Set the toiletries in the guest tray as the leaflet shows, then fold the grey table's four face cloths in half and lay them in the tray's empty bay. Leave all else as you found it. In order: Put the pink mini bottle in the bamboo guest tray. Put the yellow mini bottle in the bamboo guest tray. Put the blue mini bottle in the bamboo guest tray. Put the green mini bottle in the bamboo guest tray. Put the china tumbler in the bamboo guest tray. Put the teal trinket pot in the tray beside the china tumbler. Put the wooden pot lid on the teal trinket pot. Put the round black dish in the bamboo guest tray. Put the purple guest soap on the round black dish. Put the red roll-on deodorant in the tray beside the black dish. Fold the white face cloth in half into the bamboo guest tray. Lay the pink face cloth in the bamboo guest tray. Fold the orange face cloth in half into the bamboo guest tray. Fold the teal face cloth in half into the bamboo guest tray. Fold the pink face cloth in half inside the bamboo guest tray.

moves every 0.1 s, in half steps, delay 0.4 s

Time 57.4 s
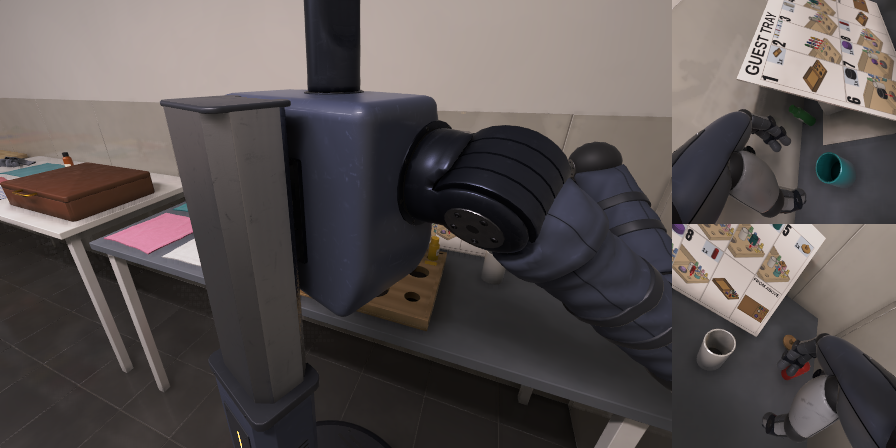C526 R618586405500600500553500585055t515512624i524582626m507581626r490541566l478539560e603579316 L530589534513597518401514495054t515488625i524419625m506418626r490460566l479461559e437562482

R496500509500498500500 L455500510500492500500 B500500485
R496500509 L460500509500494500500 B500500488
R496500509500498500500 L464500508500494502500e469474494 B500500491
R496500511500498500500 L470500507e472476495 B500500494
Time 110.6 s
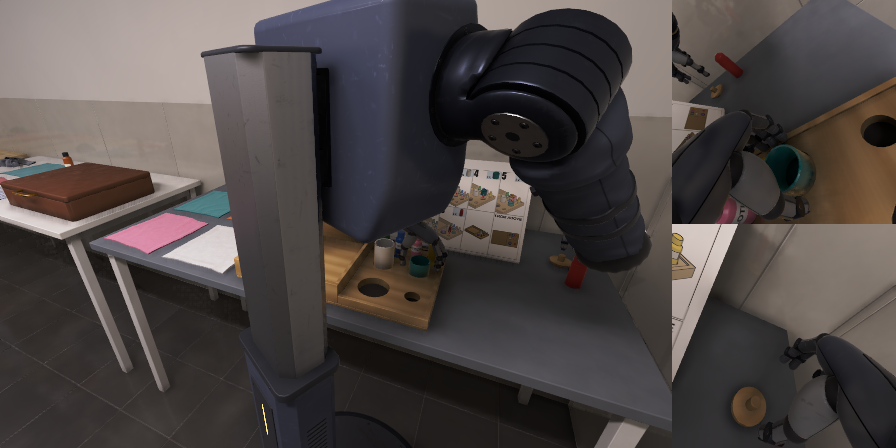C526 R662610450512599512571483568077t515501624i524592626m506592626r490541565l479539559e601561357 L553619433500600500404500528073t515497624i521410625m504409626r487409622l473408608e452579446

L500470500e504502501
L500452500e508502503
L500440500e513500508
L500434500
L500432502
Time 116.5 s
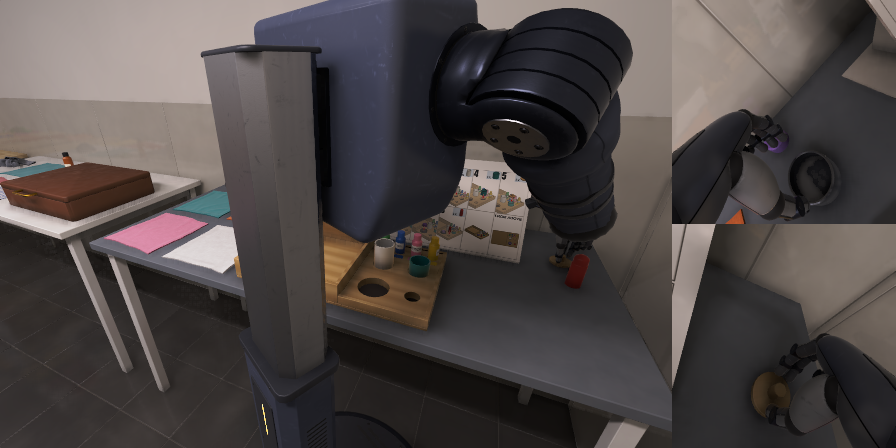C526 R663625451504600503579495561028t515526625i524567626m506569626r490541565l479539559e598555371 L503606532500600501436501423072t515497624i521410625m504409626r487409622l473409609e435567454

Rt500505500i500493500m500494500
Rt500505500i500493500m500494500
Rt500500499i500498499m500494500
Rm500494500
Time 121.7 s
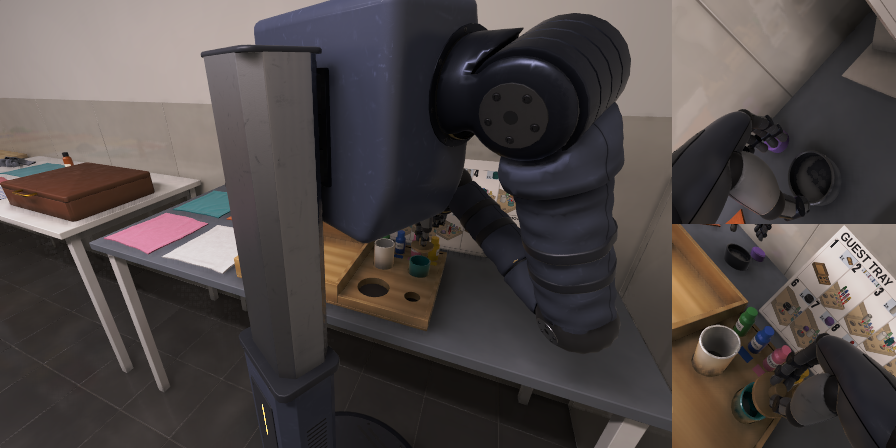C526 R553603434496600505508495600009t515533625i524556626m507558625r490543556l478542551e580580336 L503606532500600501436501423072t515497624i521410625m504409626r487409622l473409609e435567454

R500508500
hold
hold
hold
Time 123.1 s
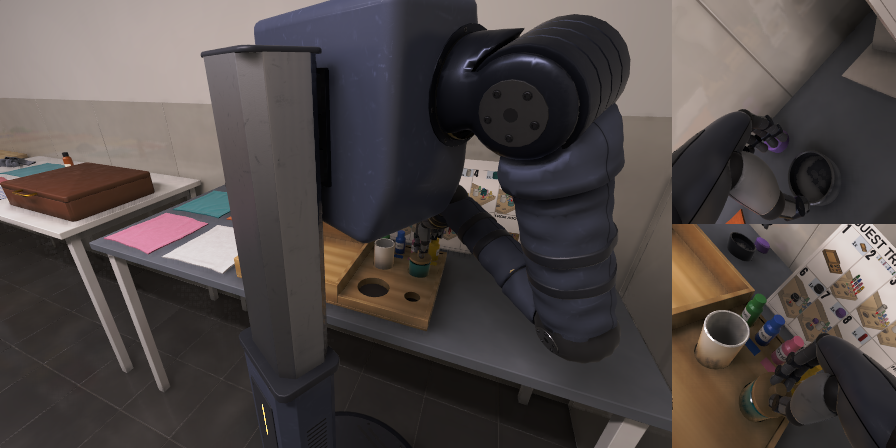C526 R553610434496600505508495600009t516534625i524557626m506558625r490543556l478542551e579581333 L503606532500600501436501423072t515497624i521410625m504409626r487409622l473409609e435567454

hold
Rt501507498i499495498m500497499
Rt500501500i500499500m500499500
Rt500498500i500502500m500502500
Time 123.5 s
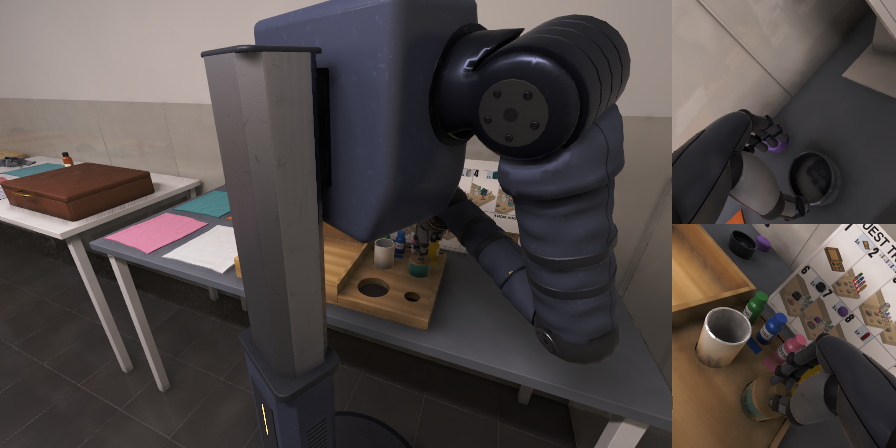C526 R553611434496600505508495600009t516534625i524557626m506558625r490543556l478542551e579581333 L503606532500600501436501423072t515497624i521410625m504409626r487409622l473409609e435567454

Rt500497500i499503500m500503500
Rt500497500i500504500m500504500
Rt500493499i499510499m500508499r500499502l500499501
Rt500487499i500516499m500515500r500499504l501497503
Rt500488499i499515499l501498505
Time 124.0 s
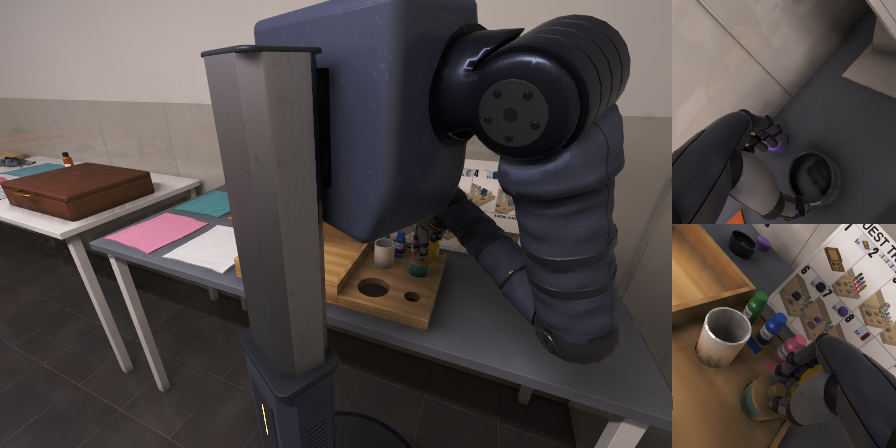C526 R553611434496600505508495600013t515531625i525559627m506560626r490543556l478542551e579581333 L503606532500600501436501423072t515497624i521410625m504409626r487409622l473409609e435567454

Rt500492500r500498506
Ri500503500r500499505
Rr500499505l500501503
Rr500500502
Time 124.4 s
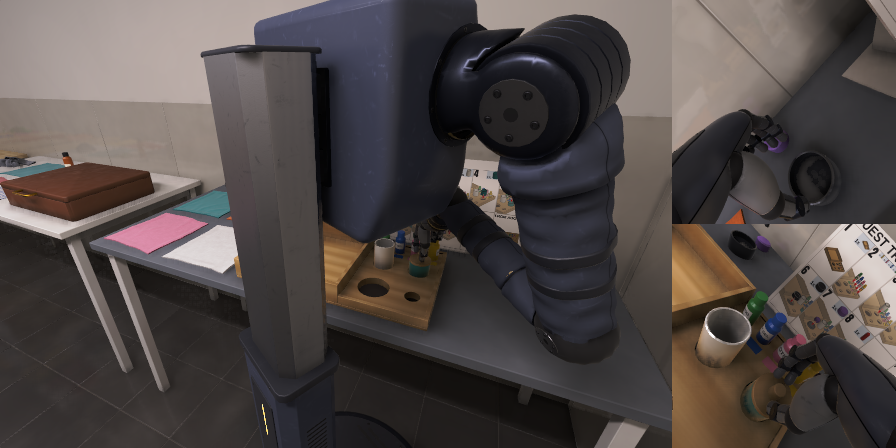C526 R553611434496600505508495600038t515520624i524573626m506573626r490542559l479539554e579581333 L503606532500600501436501423072t515497624i521410625m504409626r487409622l473409609e435567454

Rr500500502l500500502
Rl500500501
hold
Rl500500501
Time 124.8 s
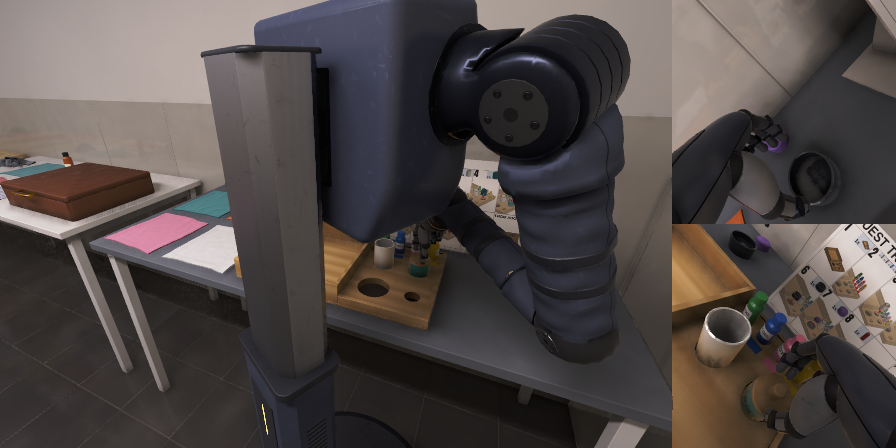C526 R553611434496600505508495600044t515517625i524576626m506576626r490540565l478540558e579581333 L503606532500600501436501423072t515497624i521410625m504409626r487409622l473409609e435567454

hold
R500494500t500493500i500508500m501508500
R500484500t500492500l501499501
R500470500
R500454500
R506444499
R517440497500502500500
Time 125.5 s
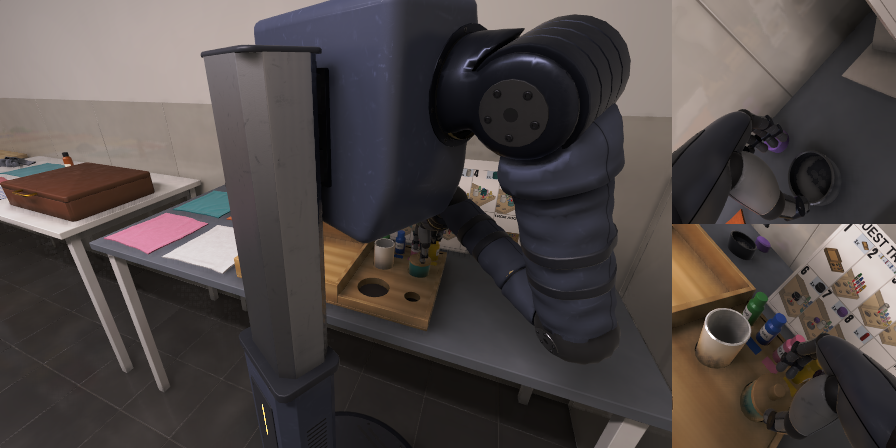C526 R553609434496600505509495600057t515511625i524583626m507583626r490540566l479539560e579581333 L503606532500600501436501423072t515497624i521410625m504409626r487409622l473409609e435567454

R537452497500506500500
R564470495498512500500
R587486491498516500500
R601494490498518500500
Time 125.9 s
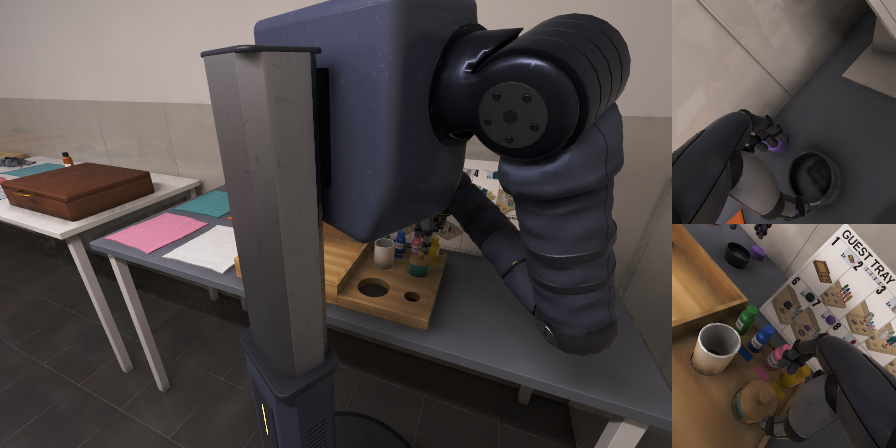C526 R555598434496600505509495599060t515509625i524584626m507584626r490540566l479539560e581580336 L503606532501600501436501423072t515497624i521410625m504409626r487409622l473409609e435567454

R608498489498518500500e541478477
R607498491498520500500e538476479
R607498491498520498500
R605498491498520498500
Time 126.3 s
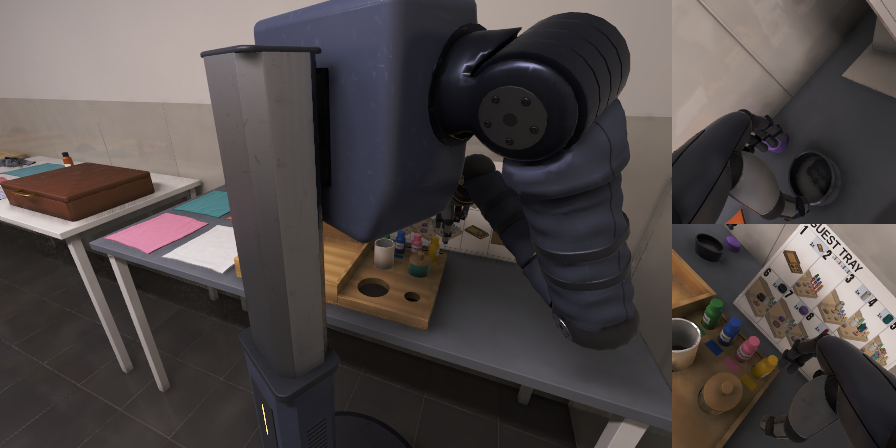C526 R571594432497600505520496598060t515509625i524584626m507584626r490540566l479539560e588577334 L503606532501600501436501423072t515497624i521410625m504409626r487409622l473409609e435567454

R605500491498520500500
R605500491498520500500
R607498491498520498500
R607498491498520498500
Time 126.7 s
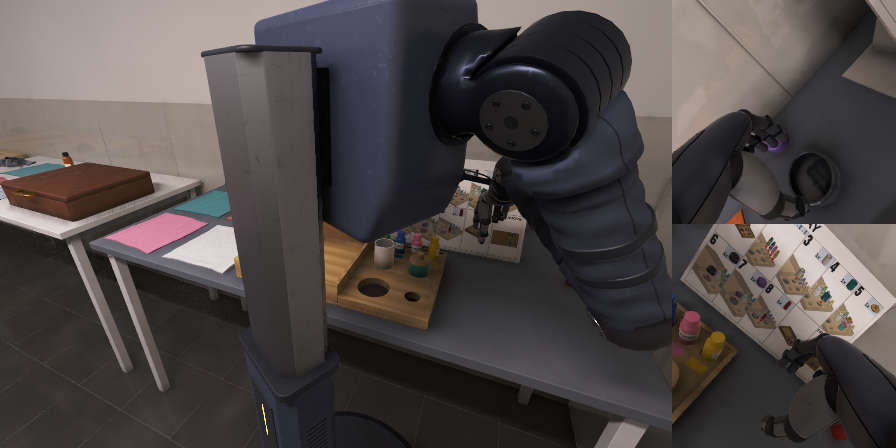C526 R595594430498600504534497594060t515509625i524584626m507584626r490540566l479539560e595572330 L503606532500600501436501423072t515497624i521410625m504409626r487409622l473409609e435567454

R608498489498520500500
R606498489498520500500
R601498490498518498500
R597500491498518498500
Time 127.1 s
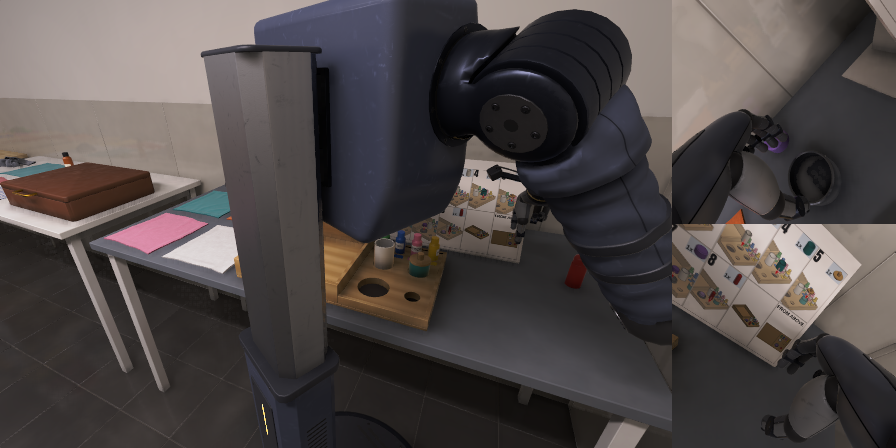C526 R617594428499600502547499588060t515509625i524584626m507584626r490540566l479539560e600568329 L503606532501600501436501423072t515497624i521410625m504409626r487409622l473409609e435567454

R585502493498514498500
R568508496498510500500
R553516498500508500500
R543520498
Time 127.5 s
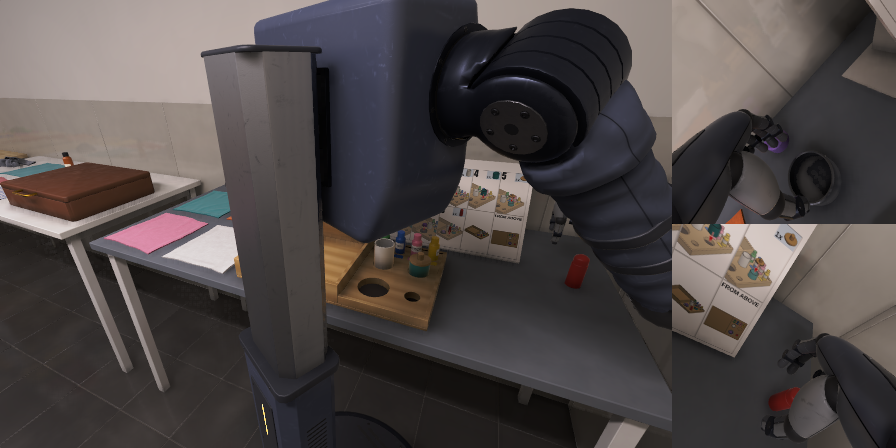C526 R639593426500600501559500581060t515509625i524584626m507584626r490540566l479539560e605563331 L503606532501600501436501423072t515497624i521410625m504409626r487409622l473409609e435567454

R533522496500502498500
R525518496
R514512499
R506506501
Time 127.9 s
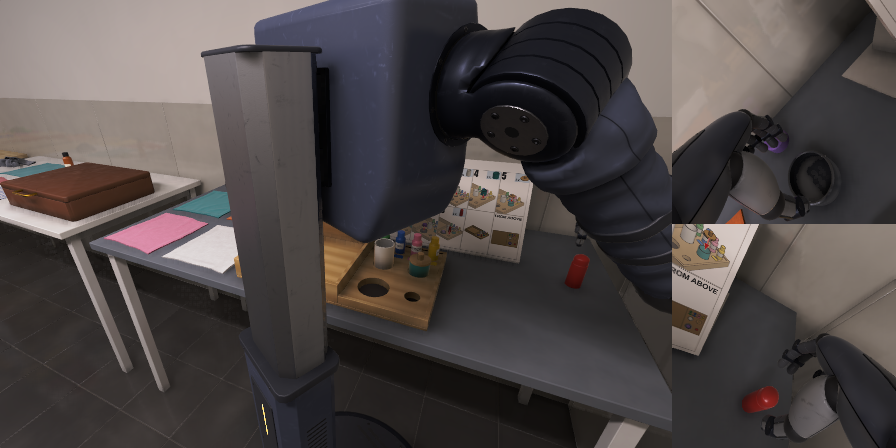C526 R652596426499600500563500577060t515509625i524584626m507584626r490540566l479539560e607561333 L503606532500600501436501423072t515497624i521410625m504409626r487409622l473409609e435567454

hold
hold
hold
R500500498 L500506500t500509500i500491500m500492500r500491500l499493497
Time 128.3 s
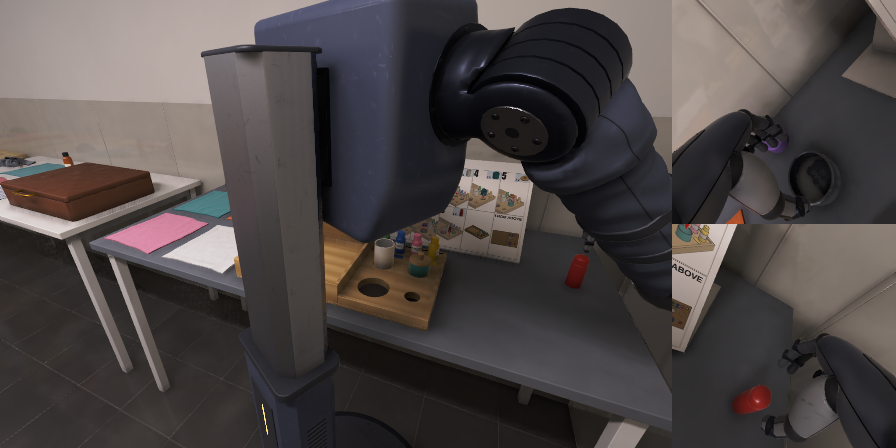C526 R656599426500600500564500577060t515509625i524584626m507584626r490540566l479539560e607561334 L503606532500600501436501423072t515497624i521410625m504409626r487409622l473409609e435567454

L502512500t500515499i500485499m500485500r500488500l500490496
L502518500
L502520500r500493500l500493497
L500520500r500496500l499494497
L500520500
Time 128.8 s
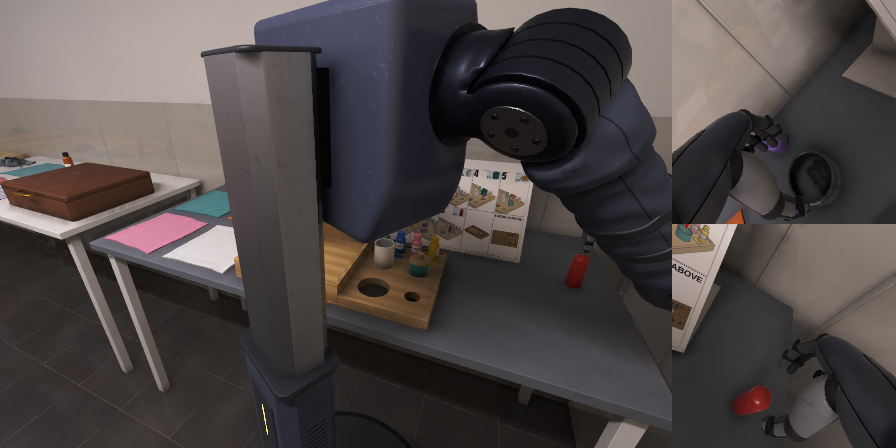C526 R656599425500600500564500577060t515509625i524584626m507584626r490540566l479539560e607561334 L503607532500600501436501423081t515501625i521405626m504405626r487405622l473407608e435567454

L502520500
L502520502
L500516502
L500514500
